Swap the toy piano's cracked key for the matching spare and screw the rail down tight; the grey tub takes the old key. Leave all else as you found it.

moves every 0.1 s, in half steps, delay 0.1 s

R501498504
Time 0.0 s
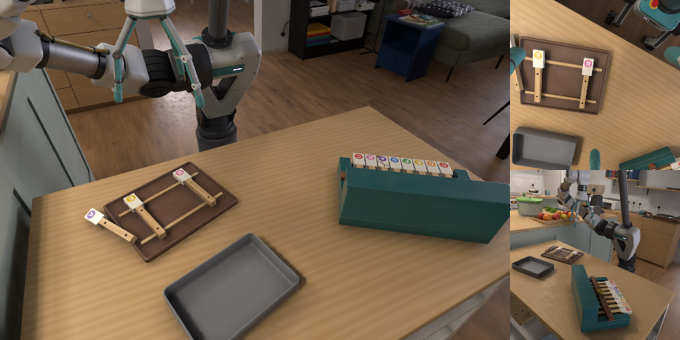C540 R454571404500600500592500539175t500404700i583548700m417548700e376540398

B500505500
B499518500
B498535500
B498546500
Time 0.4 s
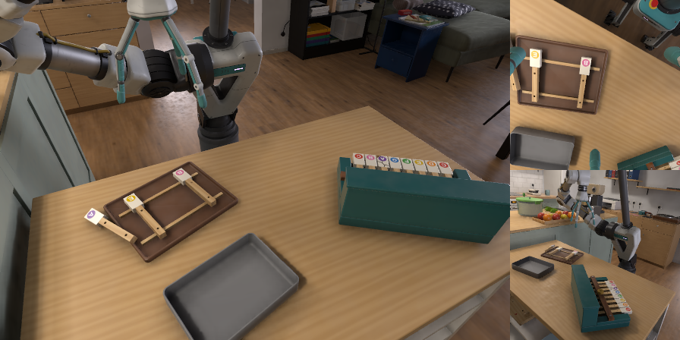C540 R456571405501600501592499539175t500404700i583548700m417548700e379540399

B498548500
B498541500
B498526500
hold
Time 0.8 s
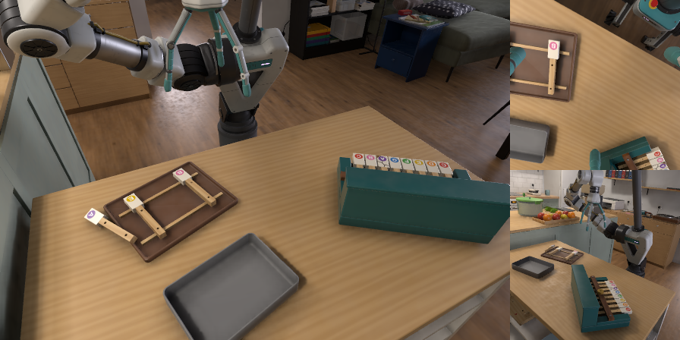C540 R478571416499600500592501539175t500404700i583548700m417548700e398539407

hold
hold
hold
hold
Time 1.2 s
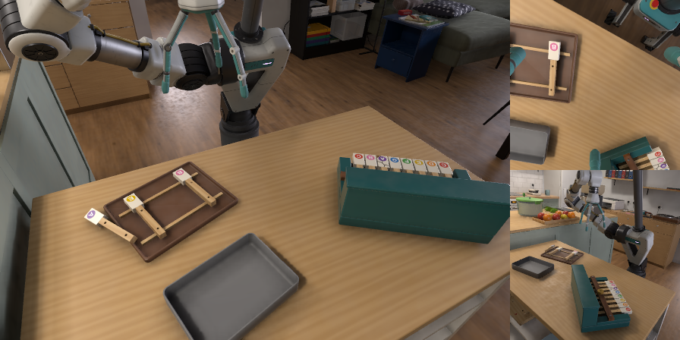C540 R474571414501600500592499539175t500404700i583548700m417548700e396541409

hold
hold
hold
hold
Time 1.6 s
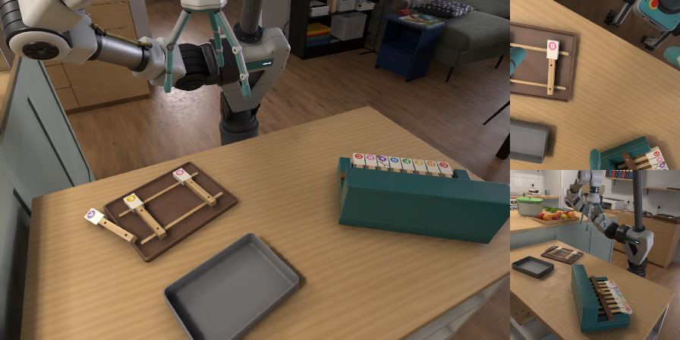C540 R476571415500600500592500539175t500404700i583548700m417548700e398540408

hold
R501500502
Re494504500
Re490498503
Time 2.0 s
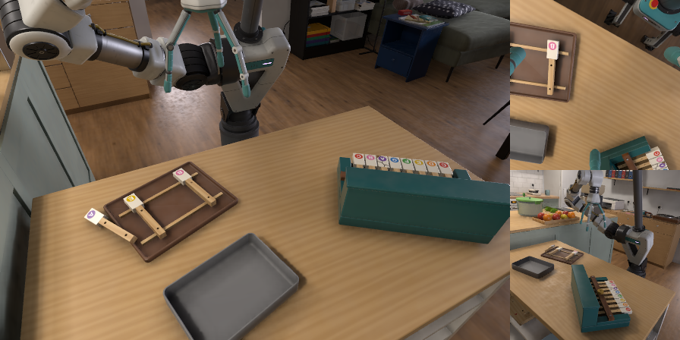C540 R476571415500600500592500539175t500404700i583548700m417548700e398540408

R503500503e488490508
R501500504e483482511
Re481478514
Re480472516
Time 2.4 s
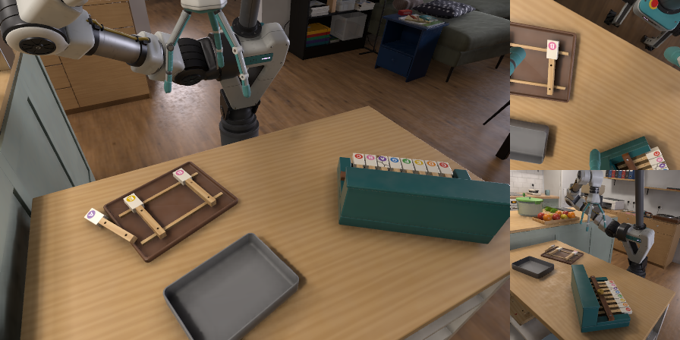C540 R476571415500600500592500539175t500404700i583548700m417548700e397538410

Re480472518
R502498501e480472518
Re484476515
R501496502e485480513
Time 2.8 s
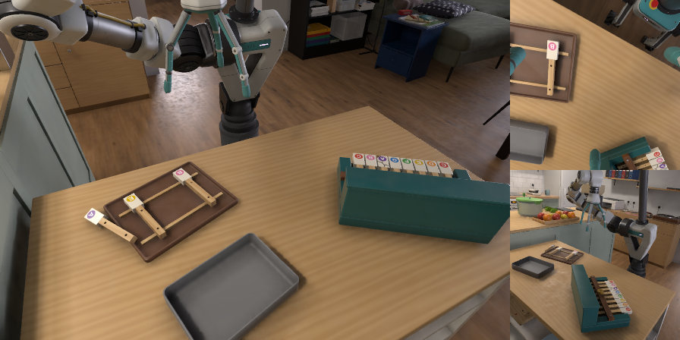C540 R476571415500600500592500539175t500404700i583548700m417548700e394533412

R501496504e488488510
hold
hold
hold
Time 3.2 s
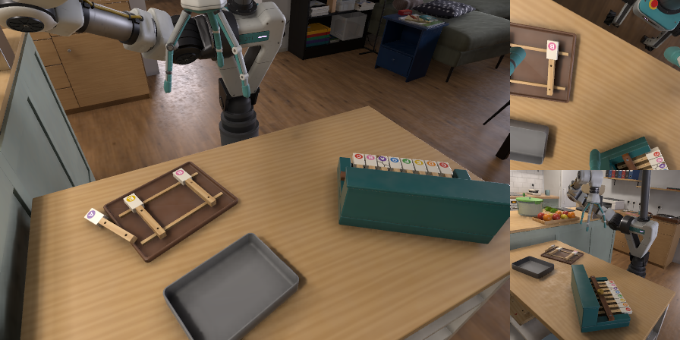C540 R476571415500600500592500539175t500404700i583548700m417548700e393529414

hold
hold
hold
R521502500t500501500i499500500m501500500
R544508495498502501500t500507500i494497500m506497500
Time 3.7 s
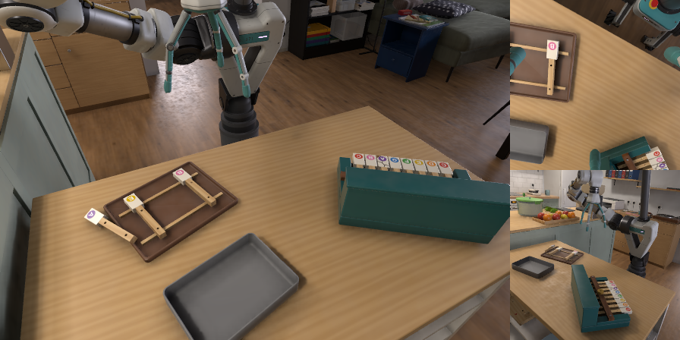C540 R476571415500600500592500539175t500404700i583548700m417548700e393529414

R584520487496504501500t500512500i490494500m510494500
R620528481494506502500t500511500i490494500m510494500
R648536477492506502500t500511500i491494500m509494500
R663540474490506501500t500511500i491495500m509495500e637458457
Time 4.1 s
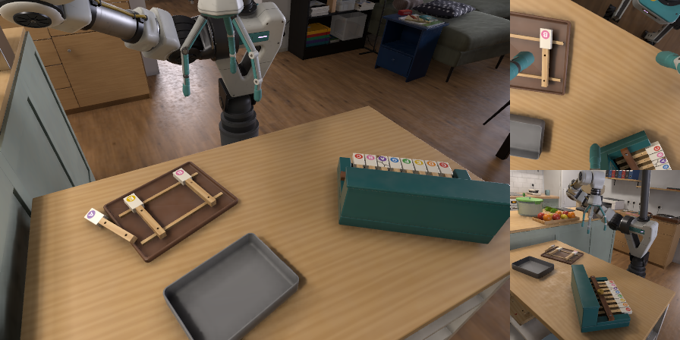C540 R486574413500600499593501537156t500416700i573542700m427542700e402525410

R669544473490506501500t500511500i491495500m509495500
R671544472489508499500t500511500i490495500m509495500
R673546471491508498500t500511500i490495500m510495500
R673546471491508498500t500511500i491494500m510494500
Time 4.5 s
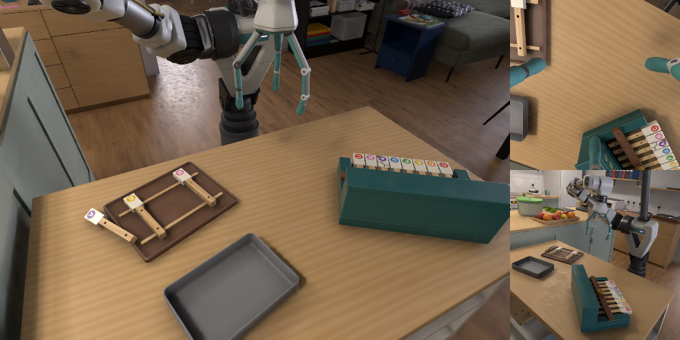C540 R512580408498600494594504534129t500430700i562536700m438536700e426519404

R673544471489508499500t500511500i491494500m510494500
R673544471489508499500t500511500i490494500m510494500
R673544471489506499500t500511500i490494500m510494500
R673546471489506497500t500512500i490494500m510494500
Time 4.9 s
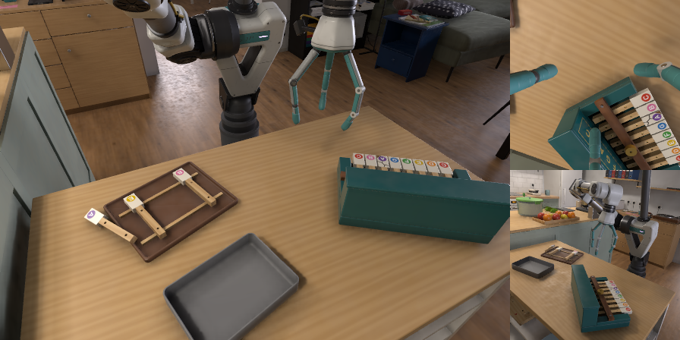C540 R539588402497599490595506529099t500445700i549528700m451528700e453518401

R673544471489506497500t500512500i490494500m510494500
R669542471489508497500t500512500i490494500m510494500
R655538475491506498500t500512500i489494500m511494500
R635534476491506498500t500512500i489494500m511494500
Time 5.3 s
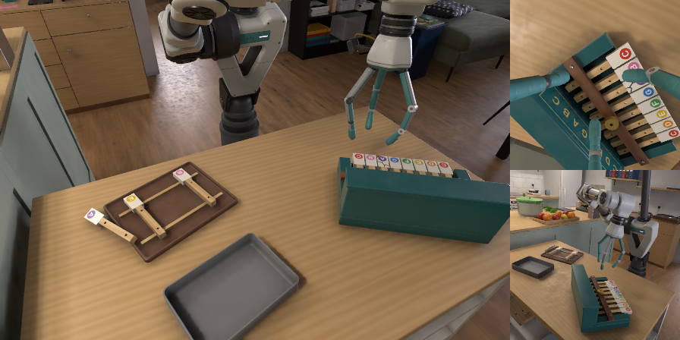C540 R567595397496599485596507525069t500460700i537521700m464521700e480523405

R604524484t500512500i489494500m511494500
R574516488t500506500i491495500m505497500
R544508493495502497500t500504500m505497500
Rt500505499i495497499m505497499
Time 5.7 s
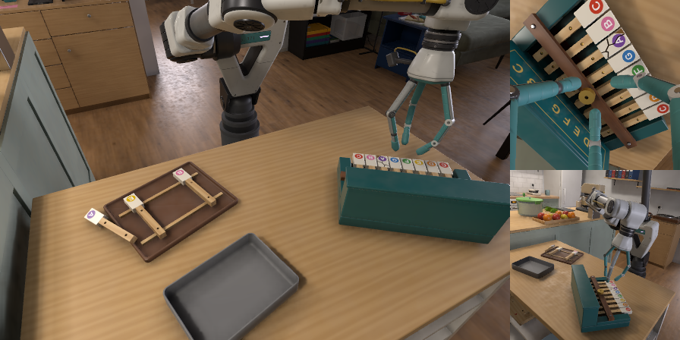C540 R585600393496598482597508523040t500475700i523513700m476514700e499529411

Rt500513496i487492495m515491495
Rt500499500i499500500m501499500
Rt500495501i504502501
Rt500493502
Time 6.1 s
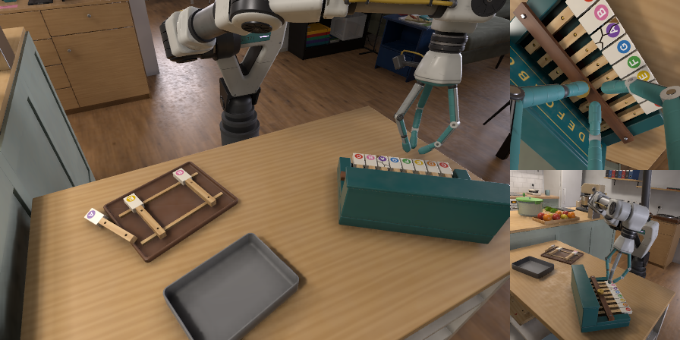C540 R588601393496598481597508522019t500483697i513507697m487508697e501530412

hold
hold
R501496504
R502496506
hold
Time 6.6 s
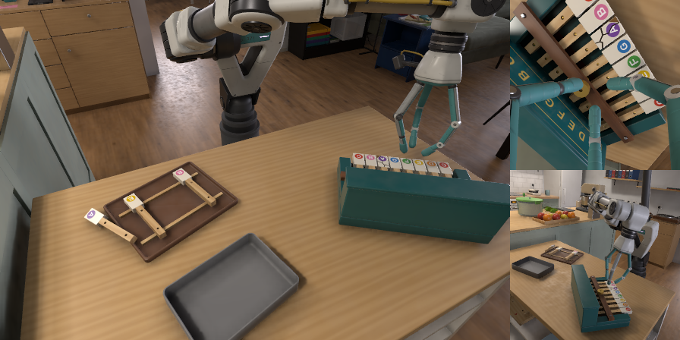C540 R588601392497598481597508522034t500476699i520511699m480511700e501530412

hold
hold
R498504486
R495510470
R492522452
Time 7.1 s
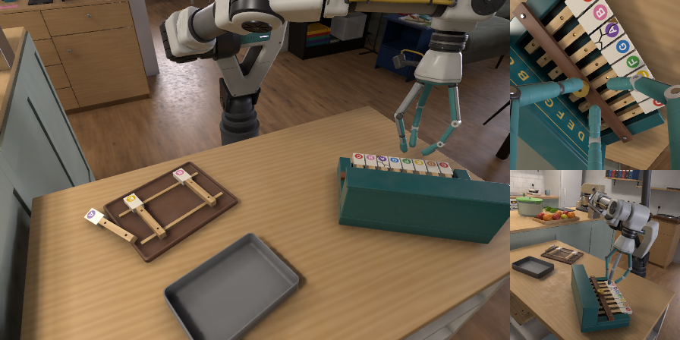C540 R588601393497598481597508522034t500476699i520511699m480511700e501530412

R490532445500498500500
R491544457
R494552473
R499550490500500500500
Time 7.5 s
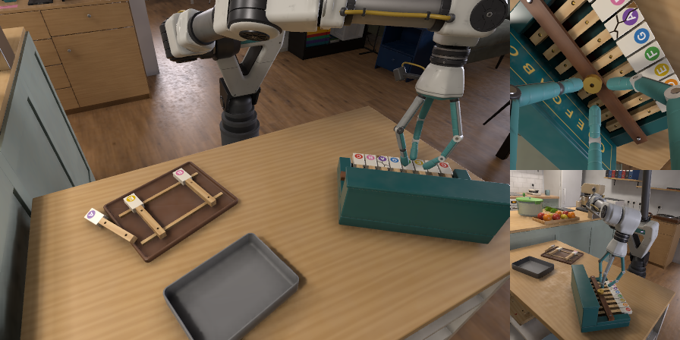C540 R587605385497598481597508522034t500476699i520511699m480511700e500534410

R499540498
R501526502
hold
hold
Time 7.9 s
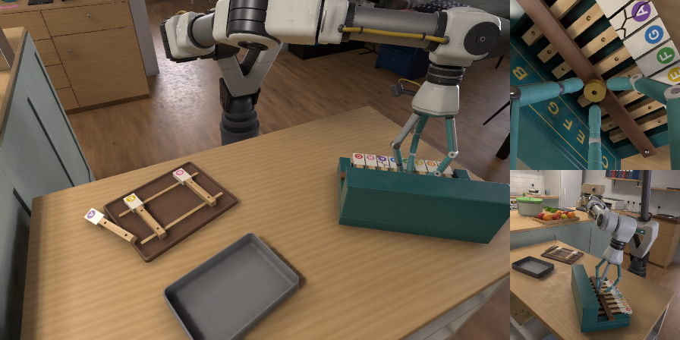C540 R587612383497598481597508522034t500476699i520511699m480511700e500537408

Rt500503500i498499500m503499500
Rt500505500i496498500m505498500
Rt500505500m505497500
Rt500504500i496498500
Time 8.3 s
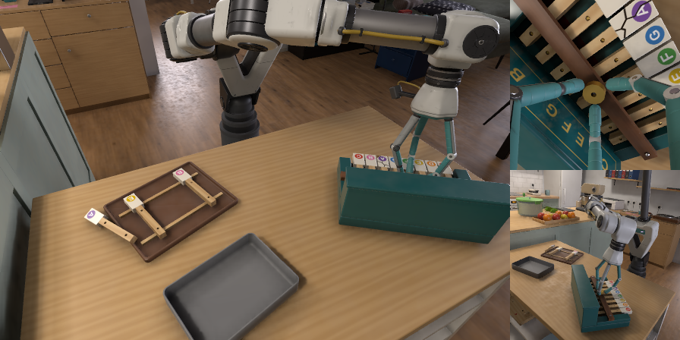C540 R587613383497598481597508522029t500479699i519510699m483510700e500537408

Rt500502500i498499500m503498499
Rt500506498i494497498m508495497
Rt500505498i495497498m507495497
Rt500506498i494496498m508495497
Rt500507498i493496498m509494497
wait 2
R501496502503450510500e507504502
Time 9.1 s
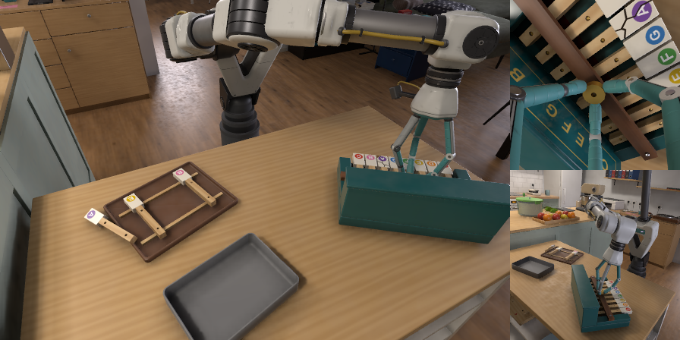C540 R587613383497598481597508522022t500482699i515509699m485509699e500537408

R501496502504402520500
R501496502506364525500
R501496502504348528500i494494498m510495497
R501498502505342530500
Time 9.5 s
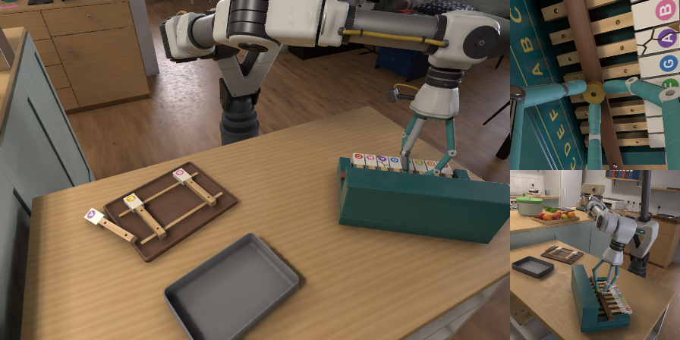C540 R587613383496598482574515566022t500482699i515509699m485508699e500538408

R501498504505338530500
R501498504505338532500
R501498502505338532500i492494497m507495498
R501498502505338532500
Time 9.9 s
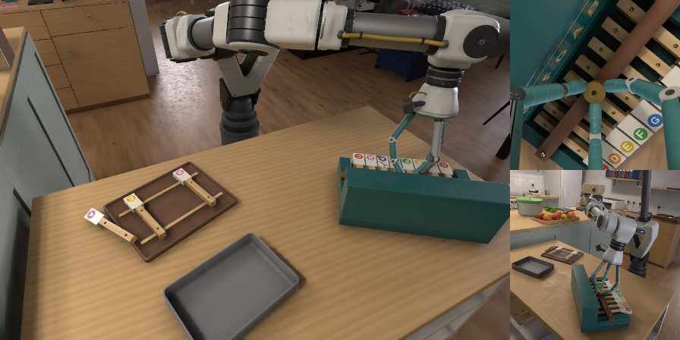C540 R587613383497598482494518598022t500482699i516509699m486509699e500539407

R501500502505338532500
R501500502505338530500
R501500502505338530500t500508497i491492496m508495497
R501500502505338532500t500509497i490490495m510494497
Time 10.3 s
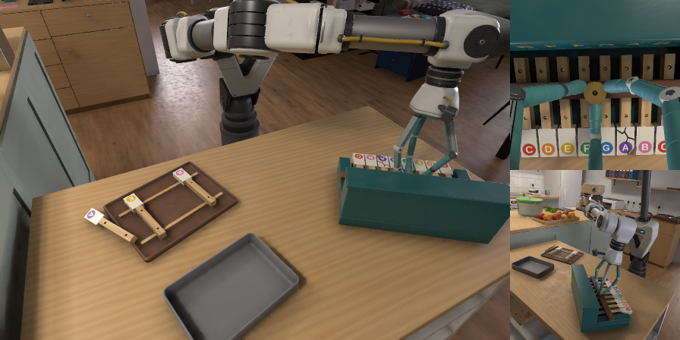C540 R586613383497598481418508557022t500482699i516510699m486509699e500541406

R501500502505338532500t500510497i488489494m510493496
R501498504505338532500
R501500504507338531500m510492496e504508501
R501500504507338531500
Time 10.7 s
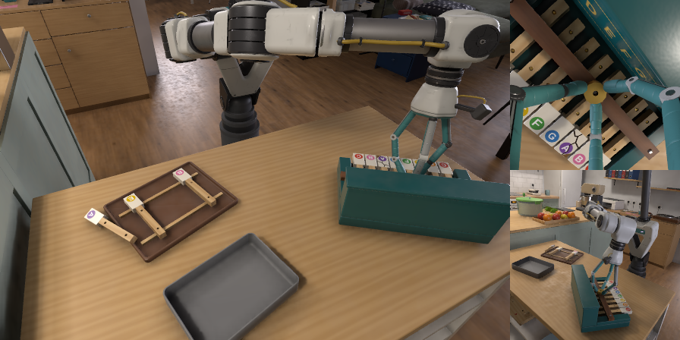C540 R586613383497598481404491473021t500483698i515510699m486509699e500543406

R503500503505338532500
R501500504505338530500
R501500504505338530500t500508498m512492496
R501500504507338531500
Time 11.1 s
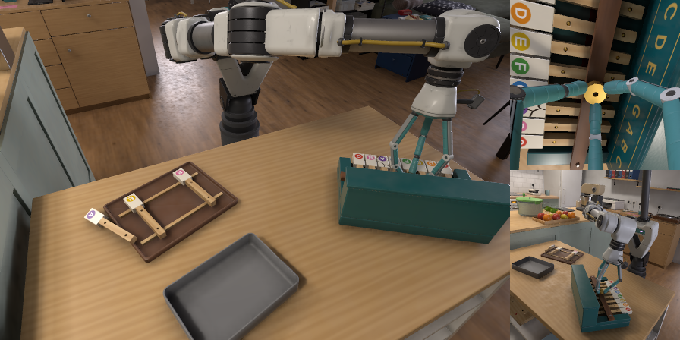C540 R586613383497598481462481409021t500484698i514511699m485509699e500543405

R501500504505338532500i491487495m514492495
R501500504505338532500
R501500504505346530500t500506499i493491497m511494496
R501502504504386522500t500502499i498497499m503498499
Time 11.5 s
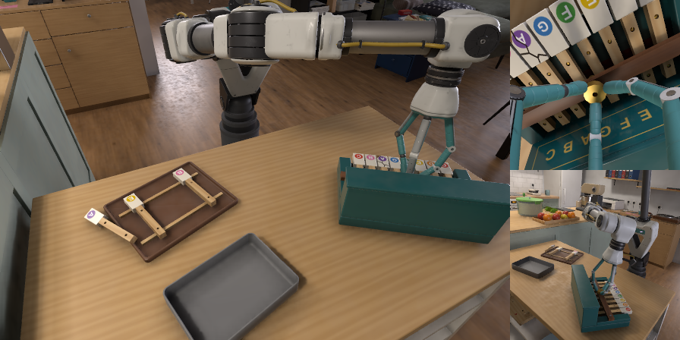C540 R586613383497598481548485414021t500483698i514510698m485510700e500544405

R501502504502434514500t500500499i500501500m499500500
Rt500499499i501501500m498501500
Rt500499500i502501500m499501500
Rt500498500i503501500m499501500
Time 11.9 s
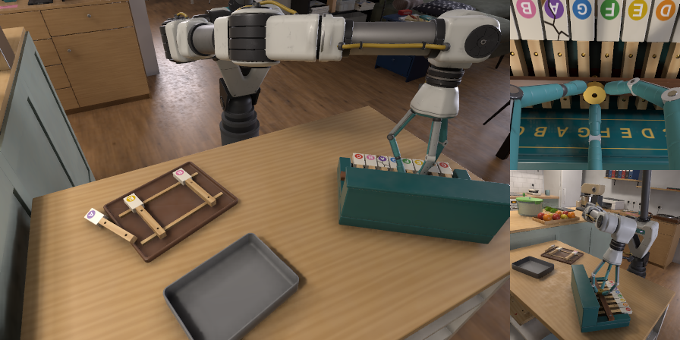C540 R587613383496598481578491438025t500482698i515512698m483510700e500545405

R501498502499506498500
R501496502497548490500t500499500i501500500
R501494502497596482500t500499501i501499501m498501500
R501494504494634475500t500498502i502499501
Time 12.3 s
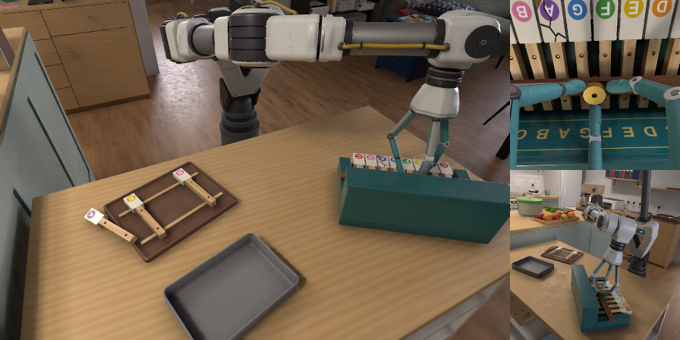C540 R587613383496598481570489429029t500480698i517512698m482511700e500545405

R501496504493652471500e504494505
R499498504493658471500
R499498502493660469500t500499500i501500500
R501498502495660468500
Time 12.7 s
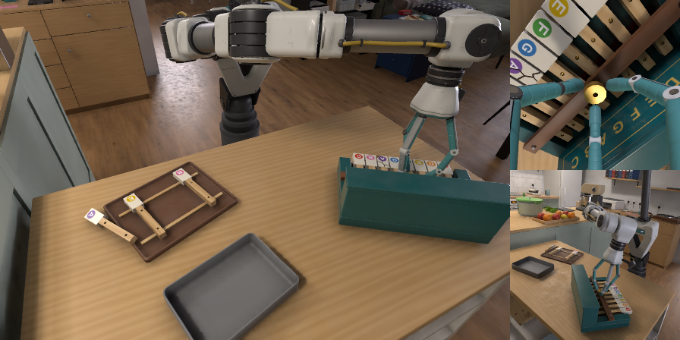C540 R586613383496598481496481402032t500478700i519511699m480512700e500544405

R501498502493662469500
R501496502493662469500
R501496504493662471500
R501498502495662470500
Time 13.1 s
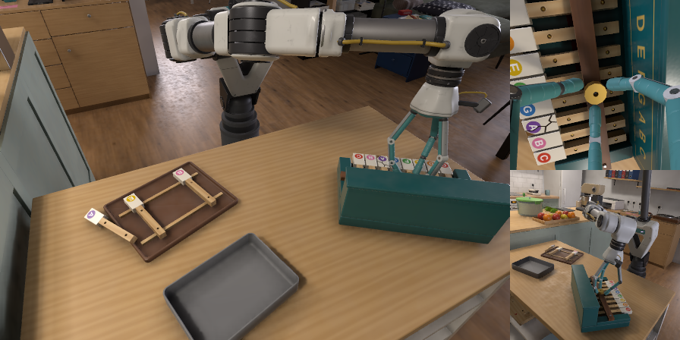C540 R587613383496598481419486443033t500477700i519511699m480512700e500543406

R501500502495662468500e503496503
R499500502493662469500
R499498502493660469500
R501498504493660471500
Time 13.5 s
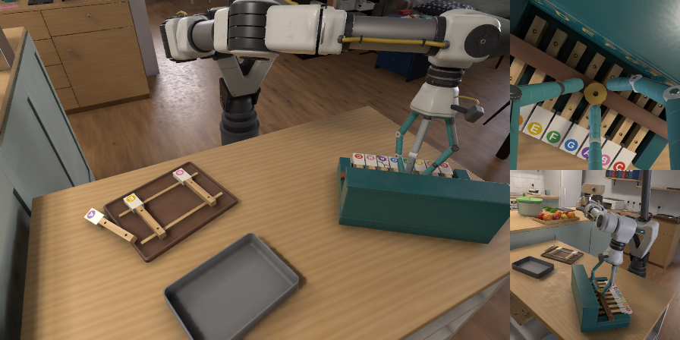C540 R587613383497598481404502526033t500477700i519511699m480512700e500542406

R501498502493662471500
R501498504493662471500
R501496504493662469500
R501498502493662469500
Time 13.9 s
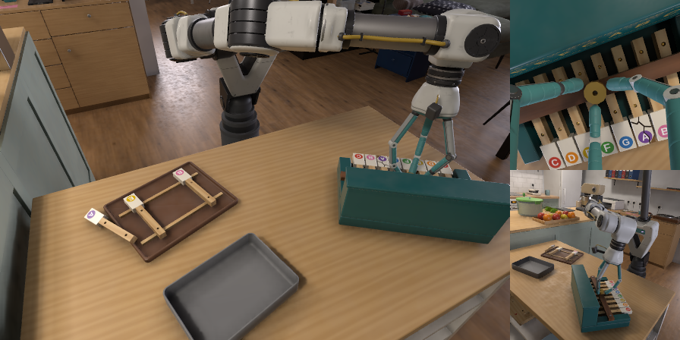C540 R587613383496598481460516590033t500477700i519511699m480512700e500540407

R501498502495662468500
R501498502495662468500e504492505
R501498504495662470500
R499500502493662471500
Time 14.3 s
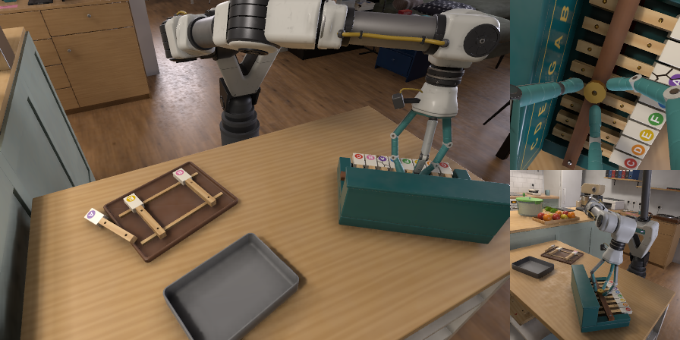C540 R587613383497598481547518587033t500477700i519511699m480512700e500539407

R501500504494654473500t500503500i498499500m504498499
R501502504496612478500t500505500i496497500m505497499
Rt500505500m505497500
R501500502498528494500t500501500i499500500m501499500
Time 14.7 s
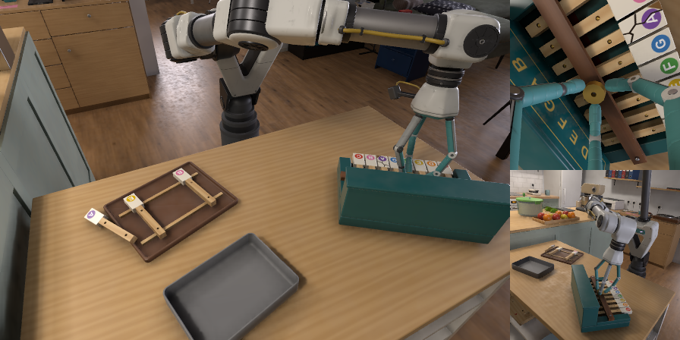C540 R587613383496598481595509530026t500480700i517510699m484510699e500537408

Rt500505498i495498498m505497498
Rt500509497i490495496m510494496
Rt500511496i487493495m513492495
hold
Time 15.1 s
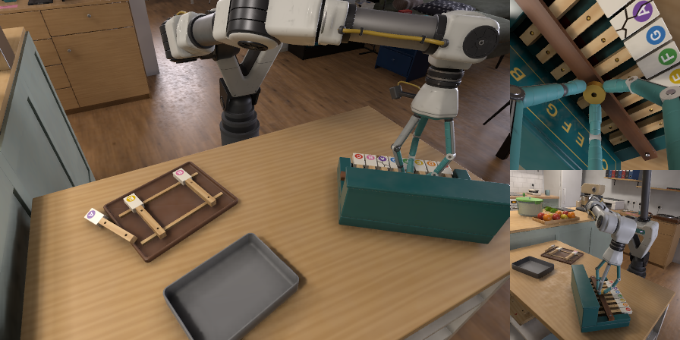C540 R586613383496598481597508523022t500482699i515508698m485509699e500537408

Ri489494496
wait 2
R501496504503452510500
R501496504503402518500
R501496504506364525500
R501496504504348528500
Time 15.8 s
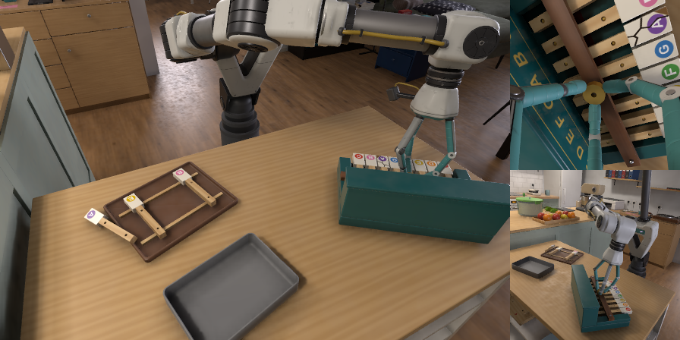C540 R586613383496598482586512550022t500482699i515509698m485508699e500537408

R501496504505342530500
R501496504505338532500
R501496504505338532500
R501498504505338532500
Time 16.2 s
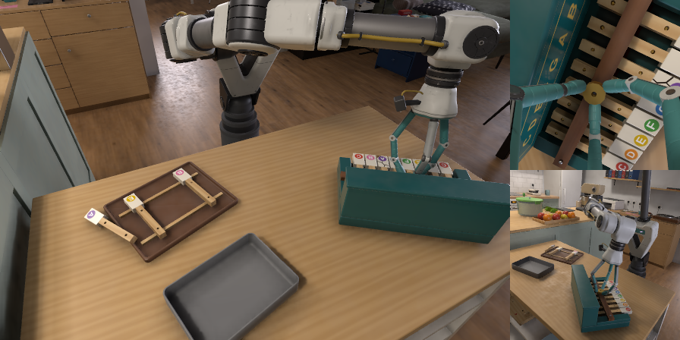C540 R586613383497598482516519597022t500481699i515508698m486508698e500539407

R501498504505338532500
R501498504505338532500e504510501
R501498504505338532500i488494496m510494497
R501498504505338530500t500508498i489495497m508495498
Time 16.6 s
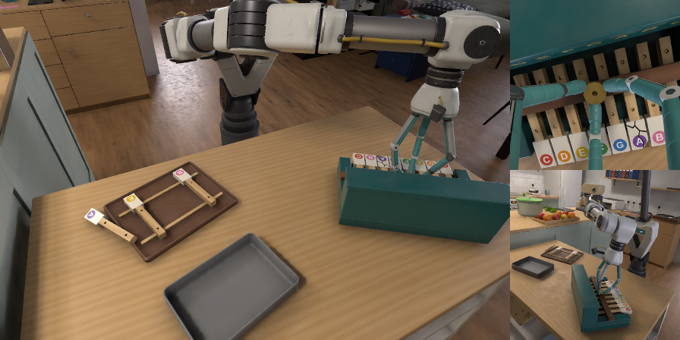C540 R586613383496598482433511573022t500482699i516508699m487508698e500541406

R501498502505338530500t500506499i491496497m505496499
R501498502505338530500t500507498i489495496m506495498
R501498502505338532500t500505499i490493496m506497499
R501500502505338532500i492491496m508499498
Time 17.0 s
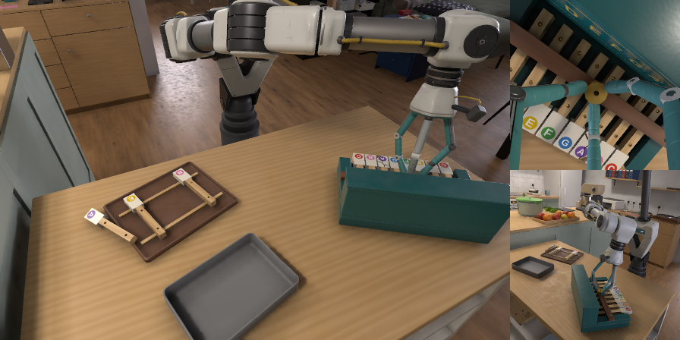C540 R586613383497598481400496495022t500483698i515511699m485507698e500542406

R501500502505338532500t500504499i492490496
R501500502505338530500m510499498
R501498502505338530500t500505499i490488495m512498497
R502498501505338532500t500506498i489488494m513497496
